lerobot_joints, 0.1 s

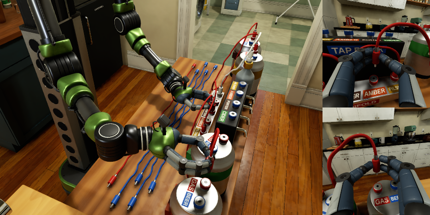R joints 32 13 77 88 -64 0, 709 -430 296, 99 -14 0, -14 -99 4, 11, tips 0 -14 142, 12 14 146, -12 13 146. L joints -22 4 61 125 -37 -43, 622 -31 139, 98 -21 0, -21 -98 -3, 10, tips 0 13 142, 12 -14 146, -12 -14 146. Torso joints 746. Base. Camera 760 -804 747, -31 71 -63, 92 40 0
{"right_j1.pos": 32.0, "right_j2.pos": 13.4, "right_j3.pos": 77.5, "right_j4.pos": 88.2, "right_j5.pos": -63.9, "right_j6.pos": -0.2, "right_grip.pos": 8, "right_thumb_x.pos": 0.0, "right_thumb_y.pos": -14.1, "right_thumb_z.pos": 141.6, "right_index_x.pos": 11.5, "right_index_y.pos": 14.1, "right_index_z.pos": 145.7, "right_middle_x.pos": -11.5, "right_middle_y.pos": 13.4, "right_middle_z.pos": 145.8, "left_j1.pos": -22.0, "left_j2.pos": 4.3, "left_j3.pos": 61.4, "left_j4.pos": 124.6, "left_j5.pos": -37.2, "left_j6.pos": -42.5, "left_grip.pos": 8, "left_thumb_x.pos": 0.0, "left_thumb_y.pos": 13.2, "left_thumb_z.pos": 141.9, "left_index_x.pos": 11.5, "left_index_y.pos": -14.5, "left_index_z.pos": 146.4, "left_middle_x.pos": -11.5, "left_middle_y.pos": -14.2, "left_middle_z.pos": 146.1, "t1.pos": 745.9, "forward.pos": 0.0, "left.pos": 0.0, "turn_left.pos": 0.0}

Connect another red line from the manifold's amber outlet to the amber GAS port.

{"right_j1.pos": 32.1, "right_j2.pos": 13.5, "right_j3.pos": 76.6, "right_j4.pos": 88.6, "right_j5.pos": -63.9, "right_j6.pos": -1.0, "right_grip.pos": 0, "right_thumb_x.pos": 0.0, "right_thumb_y.pos": 10.7, "right_thumb_z.pos": 129.0, "right_index_x.pos": 11.5, "right_index_y.pos": -7.7, "right_index_z.pos": 134.9, "right_middle_x.pos": -11.5, "right_middle_y.pos": -8.4, "right_middle_z.pos": 135.0, "left_j1.pos": -22.1, "left_j2.pos": 4.7, "left_j3.pos": 60.2, "left_j4.pos": 125.6, "left_j5.pos": -37.7, "left_j6.pos": -43.7, "left_grip.pos": 0, "left_thumb_x.pos": 0.0, "left_thumb_y.pos": -11.9, "left_thumb_z.pos": 128.8, "left_index_x.pos": 11.5, "left_index_y.pos": 9.9, "left_index_z.pos": 134.3, "left_middle_x.pos": -11.5, "left_middle_y.pos": 9.7, "left_middle_z.pos": 134.8, "t1.pos": 740.7, "forward.pos": 0.1, "left.pos": 0.0, "turn_left.pos": 0.0}
